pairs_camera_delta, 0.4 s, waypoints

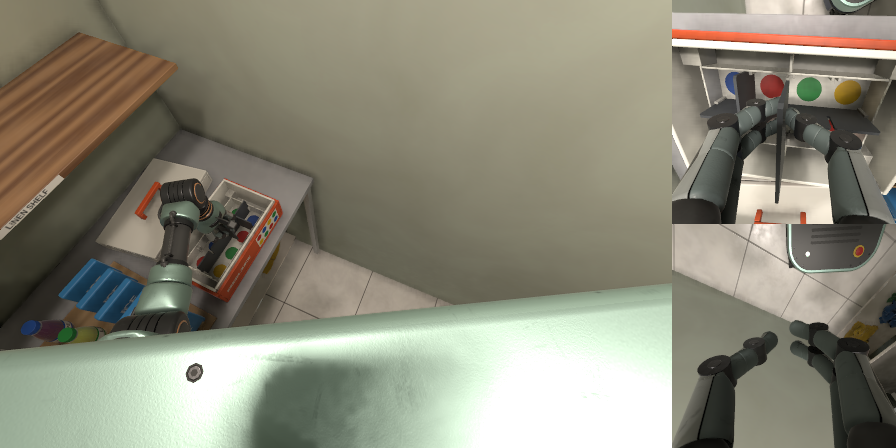R 224 286 787, -2 31 95, -99 9 -5, 12, tips 0 -15 146, 12 14 147, -12 14 147. L -326 20 858, 5 36 93, -42 86 -31, 0, tips 0 7 144, 12 -7 146, -12 -7 146. Base. Camera 1686, 0 -44 -90

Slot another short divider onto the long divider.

R: position x=+0 y=+0 z=+0 grip=+1 thumb thumb_x=+0 thumb_y=+0 thumb_z=+0 index index_x=+0 index_y=+0 index_z=+0 middle middle_x=+0 middle_y=+0 middle_z=+0 | L: position x=+0 y=+12 z=+24 rotation rx=-0.1 ry=+0.0 rz=+0.0 thumb thumb_x=+0 thumb_y=-30 thumb_z=-19 index index_x=+0 index_y=+25 index_z=-14 middle middle_x=+0 middle_y=+24 middle_z=-14 | base forward=+0 left=+0 turn_left=+0.0
